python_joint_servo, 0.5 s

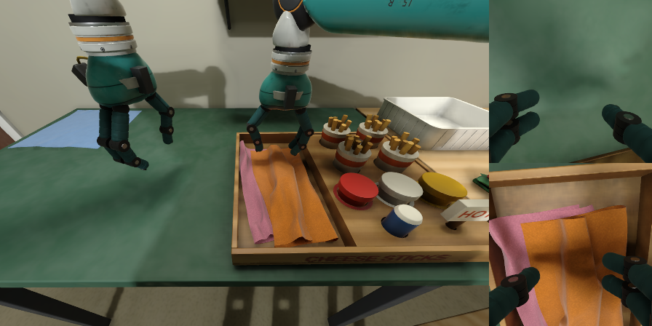R joints 71 29 -60 77 -112 91 -33, 505 -70 60, 0 1 -100, 0 -100 -1, 58, tips 0 -37 146, 12 37 147, -12 37 147. L joints 75 53 -72 101 -98 83 43, 449 167 93, 0 0 -100, 94 -34 0, 58, tips 0 38 145, 12 -37 146, -12 -37 147. Torso joints 486. Base. Head 0 40. Camera 193 0 273, 76 0 -64, 0 -100 0
right.servo_j([1.231, 0.511, -1.040, 1.339, -1.947, 1.581, -0.580])
right.gripper.move(0.058)
right.move_thumb(0.000, -0.037, 0.146)
right.move_index(0.012, 0.037, 0.147)
right.move_middle(-0.012, 0.037, 0.147)
left.servo_j([1.315, 0.930, -1.262, 1.766, -1.719, 1.441, 0.756])
left.gripper.move(0.058)
left.move_thumb(0.000, 0.038, 0.145)
left.move_index(0.012, -0.037, 0.146)
left.move_middle(-0.012, -0.037, 0.147)
torso.move(0.486)
base.move(0.000, 0.000, 0.000)
head.move(0.001, 0.700)

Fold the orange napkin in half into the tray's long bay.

right.servo_j([1.211, 0.485, -1.078, 1.264, -1.980, 1.534, -0.619])
right.gripper.move(0.042)
right.move_thumb(0.000, -0.027, 0.145)
right.move_index(0.012, 0.028, 0.146)
right.move_middle(-0.012, 0.028, 0.146)
left.move_index(0.012, -0.037, 0.147)
head.move(-0.001, 0.700)
